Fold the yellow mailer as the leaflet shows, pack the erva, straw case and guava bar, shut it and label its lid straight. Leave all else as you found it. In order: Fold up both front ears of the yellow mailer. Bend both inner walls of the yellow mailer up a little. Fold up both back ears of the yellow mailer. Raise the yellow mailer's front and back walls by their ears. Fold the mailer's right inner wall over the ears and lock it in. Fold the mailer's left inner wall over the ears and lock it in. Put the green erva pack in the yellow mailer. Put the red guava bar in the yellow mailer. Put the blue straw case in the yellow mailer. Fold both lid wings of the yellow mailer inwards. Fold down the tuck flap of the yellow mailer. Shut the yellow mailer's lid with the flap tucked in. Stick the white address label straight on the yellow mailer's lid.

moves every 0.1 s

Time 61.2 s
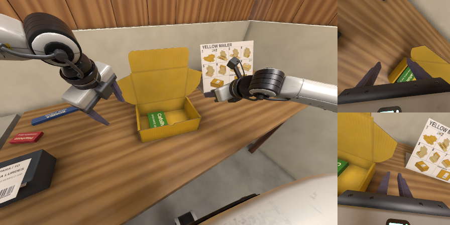C543 R549579368479561576590482540027e630541281 L445575328493592537528466590094e403498250 E481543

L441508492503470488500e464509468
L442508495504470487500
L442508497504470487497
L442508498504470487500
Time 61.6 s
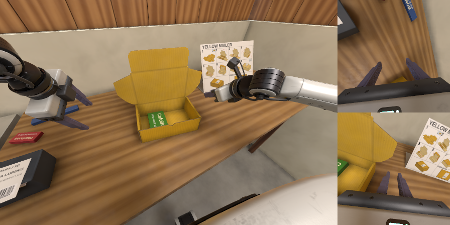C543 R549579368479562576590482540027e630541281 L419578325494591540478459589088e388503235 E481543

L441507498504470487497
L440507497504471487500e481515472
L439507495504472487497e482519472
L440505493504472486500e481527472
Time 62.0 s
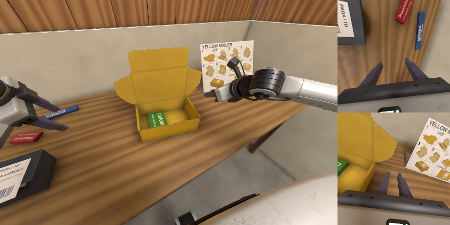C543 R549579368479562576590482539027e630541281 L393581322494590544435464566082e378511223 E481543

L440506489504472486500e484525471
L440506487504473487500e489518473
L441505485504473487500e492515476
L443507484503473486500e494514478
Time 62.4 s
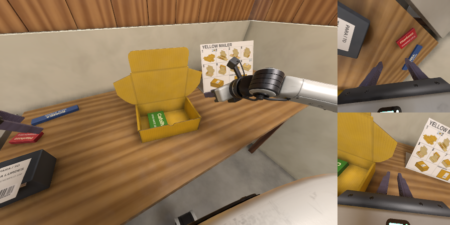C543 R549579368479562576590482539027e630541281 L367584316495588547407478530082e373521210 E481543

L449510484503473485497e496512482
L459510487504474486500
L477505493503484491500
L492502498
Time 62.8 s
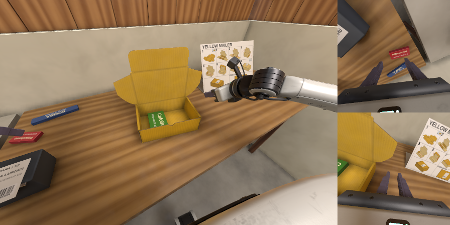C543 R549579368479562576590482539027e630541281 L352587311496587549400495501079e372525204 E481543

L499500500500499501500
hold
hold
hold
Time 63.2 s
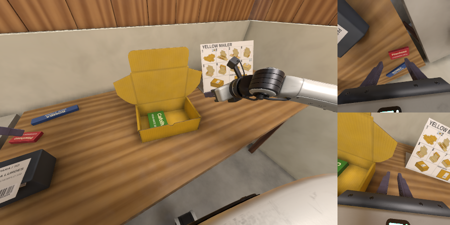C543 R549579368479562576590482539027e630541281 L352587311494587549400494500079e372525204 E481543

L498504501500494496500
L496507500501489493500
L496506500
L498502500501498499500
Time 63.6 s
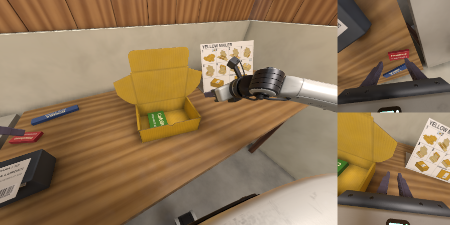C543 R549579368479562576590482539027e630541281 L351589311495587550400500490079e372526204 E481543

hold
hold
L500500500497505506500
L499501501493512512500
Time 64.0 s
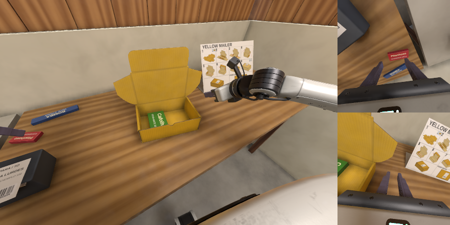C543 R549579368479562576590482539027e630541281 L351589311492588547400494496079e372526205 E481543

L498500503490518517500e502495518
L497501504488522520500
L498501506486523520500
L497500507485523519500
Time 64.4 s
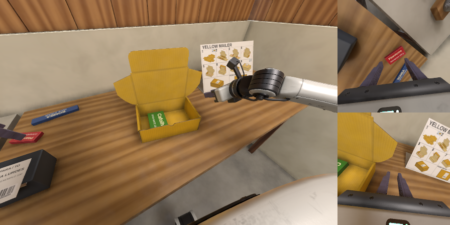C543 R549579368479562576590482539027e630541281 L350590313480592534410469532079e373523214 E481543

L496500507484524518500
L496501506483524517500
L496500506482524516500
L495499507481524515500
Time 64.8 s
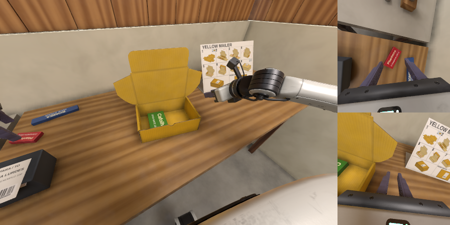C543 R549579368479562576590482539027e630541281 L348590316467593519438464570079e377519227 E481543

L495499507479524513500
L496499506479524512500e515501531
L496499506478523511500e517504531
L496500505478522510500
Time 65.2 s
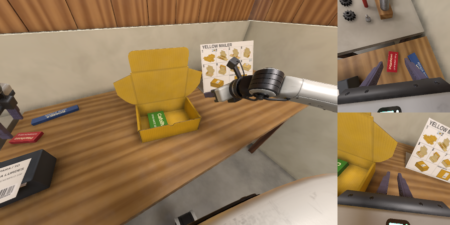C543 R549579368479562576590482539027e630541281 L346589319455590502473485595079e384519242 E481543

L498500503482518507500
L499499501487512504500
L499500499493506502500
L500500500498502501500
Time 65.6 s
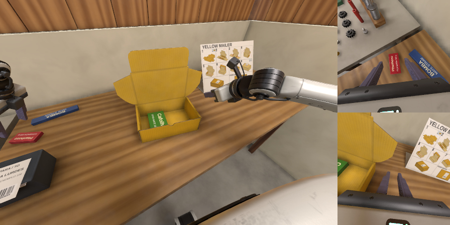C543 R549579368479562576590482539027e630541281 L345589319451587495489500599079e389520249 E481543

hold
hold
L496514499500501500500
L493527499500502500497
L492531499
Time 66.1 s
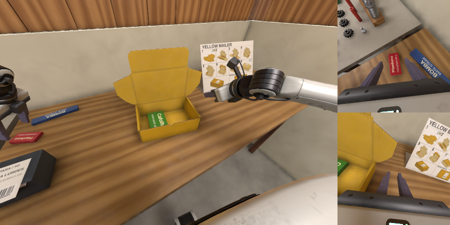C543 R549579368479562576590482539027e630541281 L344595319450587495491501600079e388523249 E481543

L494528500
L497525499
L498521499500501500497
L499512500
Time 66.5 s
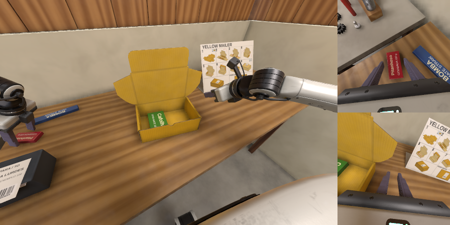C543 R549579368479562576590482539027e630541281 L342606318450587495492500600073e387528250 E481543

L500504500500500500497
hold
L500499500500500500497
hold
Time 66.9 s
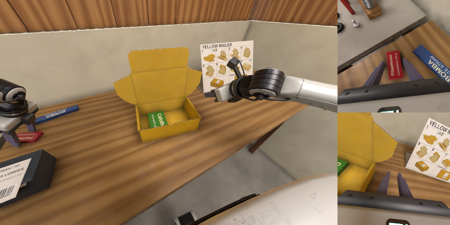C543 R549579368479562576590482539027e630541281 L342607318450587495492500600067e387528250 E481543

L500500500500500500497
hold
L500500501500500500497
hold
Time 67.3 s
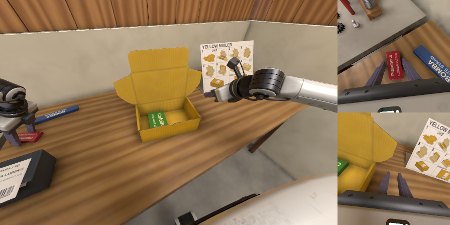C543 R549579368479562576590482539027e630541281 L342607318450587495492500600061e387529250 E481543

L500500500500500500497
hold
L500500500500500500497
hold
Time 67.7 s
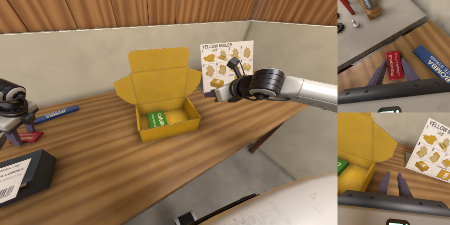C543 R549579368479562576590482539027e630541281 L342607318450587495492500600055e387529250 E481543

L500500500500500500497
hold
L500500500500500500497
hold
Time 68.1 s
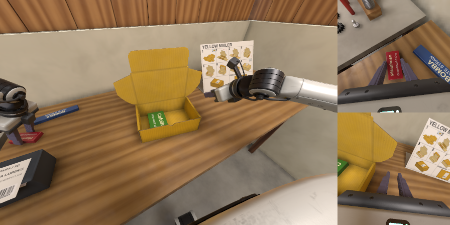C543 R549579368479562576590482539027e630541281 L342607318450587495492500600050e387529250 E481543

L500500500500500500497
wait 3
L500488500501499500500
L502476501503497499500
L510471503508488496500
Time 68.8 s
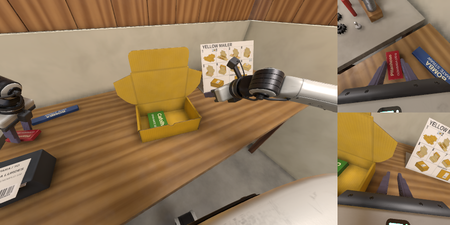C543 R549579368479562576590482539027e630541281 L342602319451587496490498599050e387526249 E481543

L521473506512478493500
L533475509514473491500
L544477511514472491500
L553480511513471491500
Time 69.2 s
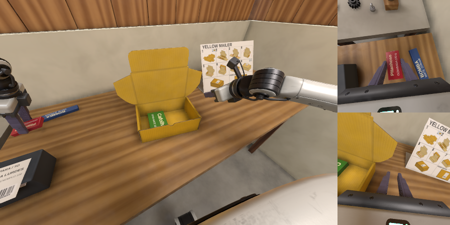C543 R549579368479562576590482539027e630541281 L356591322462593498453483586050e389521249 E481543

L559482509513471490500e507485504
L561484505511471490500
L562485501510470490500
L562486498509470490500
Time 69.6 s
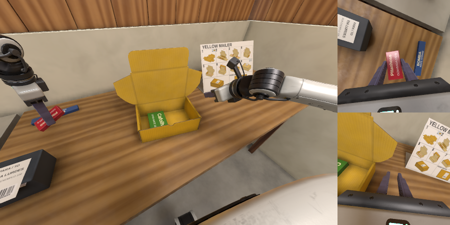C543 R549579368479562576590482539027e630541281 L382584326476597501418479553050e391515250 E481543

L562487495507470490500
L562487491506470489500
L563488489506470489500e503487496
L562488489505469489500e505486497
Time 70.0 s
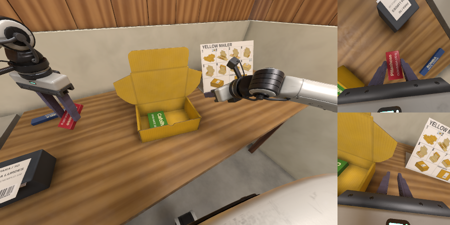C543 R549579368479562576590482539027e630541281 L406579323488599504402488515050e393510249 E481543

L562489489503469488500e507488500
L563490491502469488500
L564490493501469488500
L564492497500469488500
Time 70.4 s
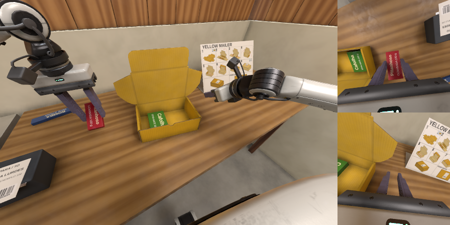C543 R549579368479562576590482539027e630541281 L434574319502600507405504469050e397505250 E481543

L564493501499470488500
L564495506498471488500
L563497510497471488500e527494518
L562499515496472488500e531496520
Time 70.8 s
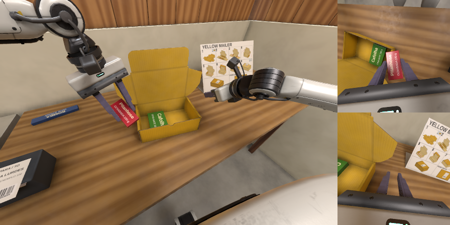C543 R549579368479562576590482539027e630541281 L466571322518598509435519426050e407502257 E481543

L560501519495473488500e534500521
L559504523495474488500
L554504525495476489500
L533503516497485493500
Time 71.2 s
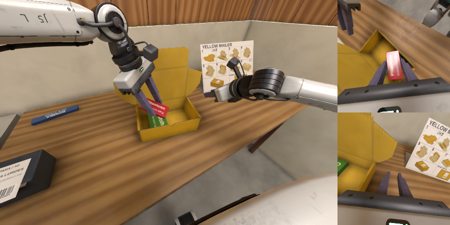C543 R549579368479562576590482539027e630541281 L492572332530595511472520406050e423504267 E481543

L510501506
hold
hold
L500500500
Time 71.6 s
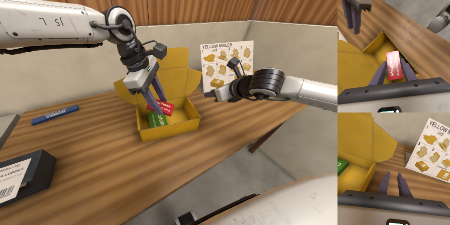C543 R549579368479562576590482539027e630541281 L495573333532594512476520405050e425504268 E481543

hold
L512502507498494497500
L534507520494483492500
L546513527491475489500
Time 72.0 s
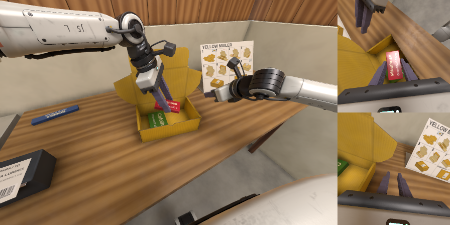C543 R549579368479562576590482539027e630541281 L504575339537592512494515401050e430507271 E481543

L544515527490473487500
L532514520491476488500
L518512512493482491500
L508507506495489494500
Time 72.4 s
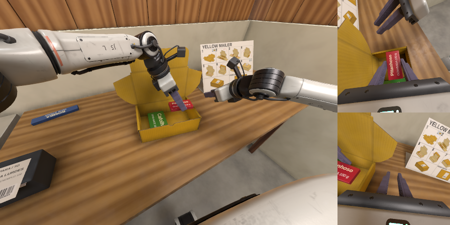C543 R549579368479562576590482539027e630541281 L516581347547587514527501404050e440515276 E481543

L502503502498495497500
hold
hold
hold
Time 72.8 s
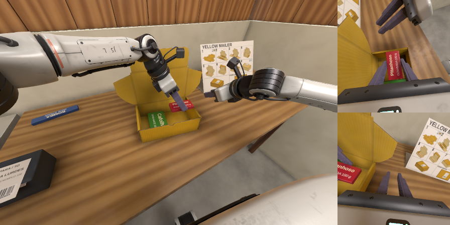C543 R549579368479562576590482539027e630541281 L516581347548587514529500404050e440516276 E481543

L500512500
L500526500
L500536501
L500538501
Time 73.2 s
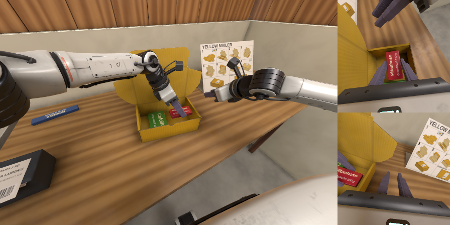C543 R549579368479562576590482539027e630541281 L516593347548587514529500404050e439521278 E481543

L500535500
L500529499
L500522500500499500500
L500515500500499500509
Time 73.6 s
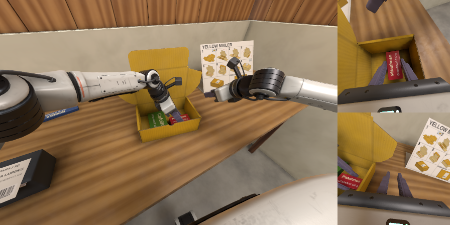C543 R549579368479562576590482539027e630541281 L516605347548586515530500405050e440528279 E481543

L500508500
hold
hold
hold
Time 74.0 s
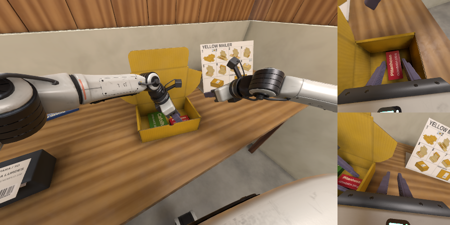C543 R549579368479562576590482539027e630541281 L516606347548587515530500405059e440529279 E481543

hold
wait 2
L500485500
L500468500
L500455500
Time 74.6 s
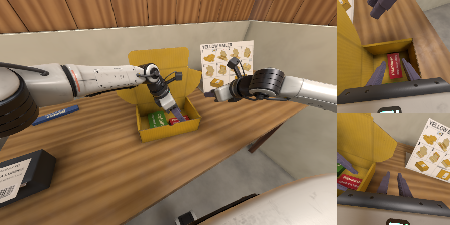C543 R549579368479562576590482539027e630541281 L516597347548587515530500405059e439525279 E481543

L500449500500501501500
L498452500504506502500
L495460498508512505500
L489471496513518508500
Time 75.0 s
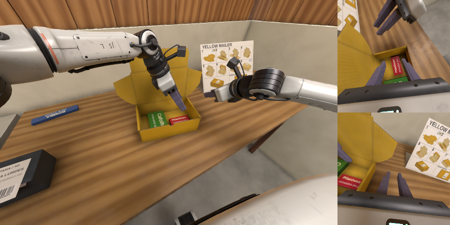C543 R549579368479562576590482539027e630541281 L514577347545588517517510402059e439514276 E481543

L483479494517523511500
L475484491518526513500
L468487489517527514500
L462489489516527514500
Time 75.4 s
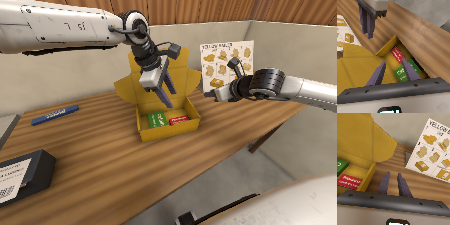C543 R549579368479562576590482539027e630541281 L502571342535590525474535410059e431505270 E481543

L459490489515527515500
L456492489514527516500
L454494491513527516500
L452496493511527517500
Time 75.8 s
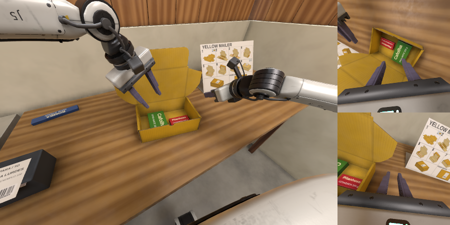C543 R549579368479562576590482539027e630541281 L483567338524591532433540438059e417500262 E481543

L451497495511527518511
L450498497510527518500
L449500499509527518500e475500481
L448501502509527519500
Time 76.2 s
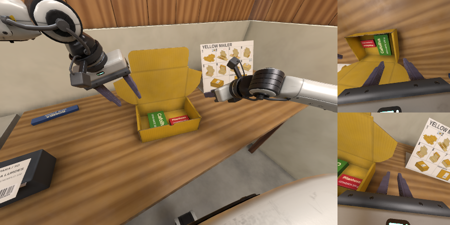C543 R549579368479562576590482539027e630541281 L460567336514591539405524478070e404500254 E481543

L448502505508527520500
L449503507507527521500
L448504509506526521500
L448505511505526521500
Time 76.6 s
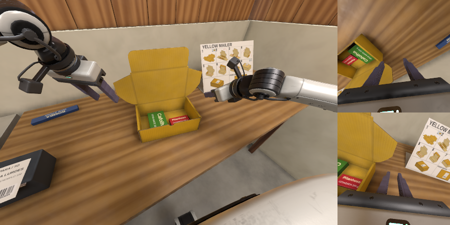C543 R549579368479562576590482539027e630541281 L437568339502590545402493519070e395503247 E481543

L448505512505527522500
L448506514504526523500e489506491
L452506514503524522500
L471504508501515514500
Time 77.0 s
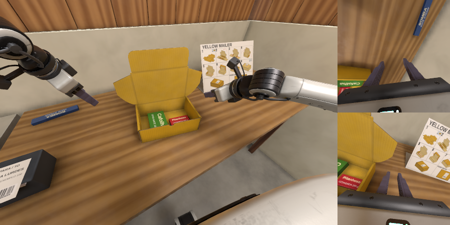C543 R549579368479562576590482539027e630541281 L416571344491586550422463551070e390507243 E481543

L490502503
hold
L501499500
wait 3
L501499500
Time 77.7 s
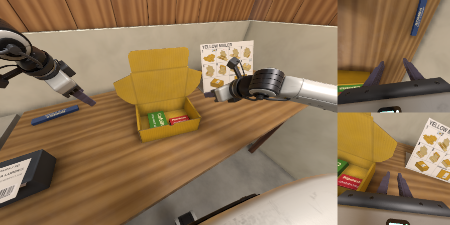C543 R549579368479562576590482539027e630541281 L415571344491586550424462552070e390508243 E481543

hold
L501500500
hold
hold
L477504506501511510500
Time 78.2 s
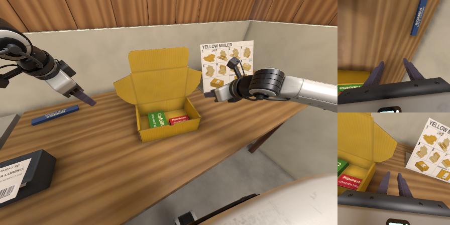C543 R549579368479562576590482539027e630541281 L415571344491586550424462552070e390507243 E481543

L455508513501522520500
L446510516499525524500
L447510516499524524500
L448510515498524525500e496508499
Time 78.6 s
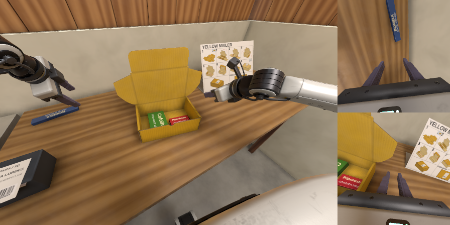C543 R549579368479562576590482539027e630541281 L394574350481582554462443573070e387512242 E481543

L448511514497523526500
L449512513497523526500
L451514511496523526500
L452513510495522526500
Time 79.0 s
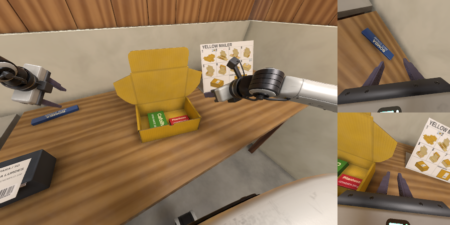C543 R549579368479562576590482539027e630541281 L371580356470576558513443581070e385517243 E481543

L455513510494521527500
L459514509493520527500
L463515508492520527500e500516507
L469515507491519527500e501516508
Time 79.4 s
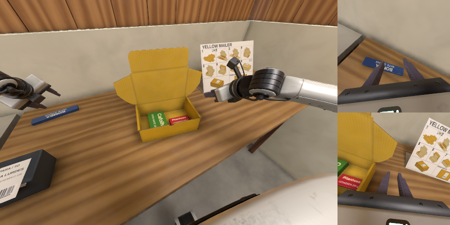C543 R549579368479562576590482539027e630541281 L353586359460569560557467575070e385524245 E481543

L475515506491518526500e501515506
L484512505492514521500e501514505
L491508503494509515500
L496504502497505508500
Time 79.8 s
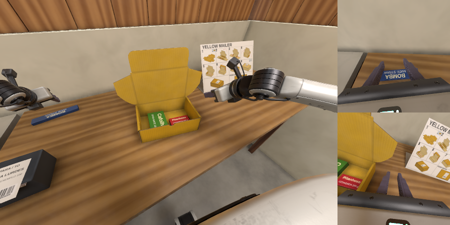C543 R549579368479562576590482539027e630541281 L345592361452563562578498563070e386529248 E481543

hold
hold
hold
L498511506500501500500
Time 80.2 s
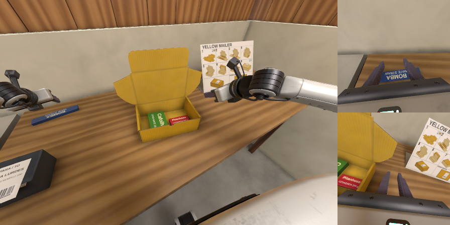C543 R549579368479562576590482539027e630541281 L344592361452562562579500561070e386529248 E481543

L495523511500502500500
L495528510500502500500
L496524507
L500518500
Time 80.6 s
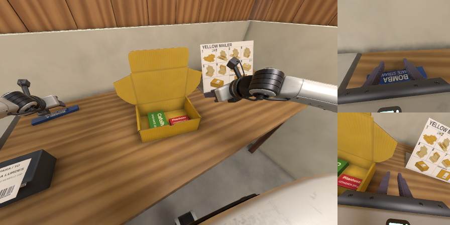C543 R549579368479562576590482539027e630541281 L342604365453562563580500559070e389537253 E481543

L505512494499500499500
L508506489497500498500
L511502485496500497500
L514502480495500496500
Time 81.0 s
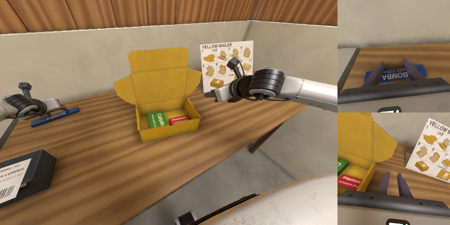C543 R549579368479562576590482539027e630541281 L346606360455566560580500559070e387536250 E481543

L517502477493500496500
L518502475492500495500
L519502474492500494500
L520501474492500494500
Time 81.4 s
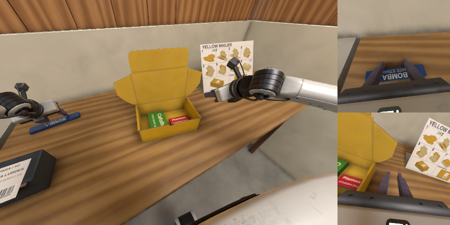C543 R549579368479562576590482539027e630541281 L355606349461576552580500560070e383531244 E481543

L520501474492500494500
L520501474492500494500
L519501473491500494500
L520502473491500494500e497491491
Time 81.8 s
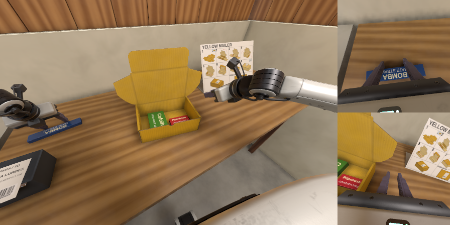C543 R549579368479562576590482539027e630541281 L363607339467584544580500559070e380527238 E481543

L520501474491500494500e497492490
L520501473491500494500e497494491
L519501474492500494500e497494491
L518502476492500494500
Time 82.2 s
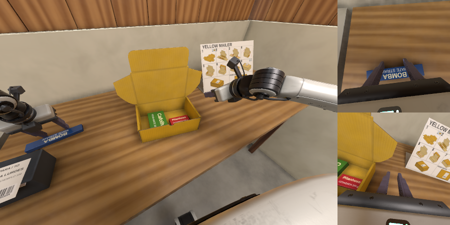C543 R549579368479562576590482539027e630541281 L373607326476592532581500559070e378524233 E481543

L516502479493500495500
L509501488496500497500
hold
hold
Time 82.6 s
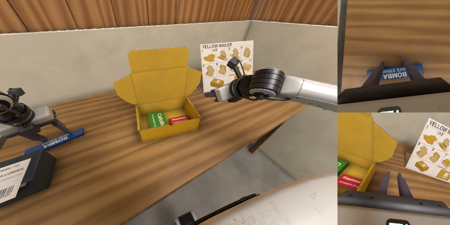C543 R549579368479562576590482539027e630541281 L376607322480594527580500559070e378523232 E481543

hold
hold
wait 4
L499489502
L498477504500499499500
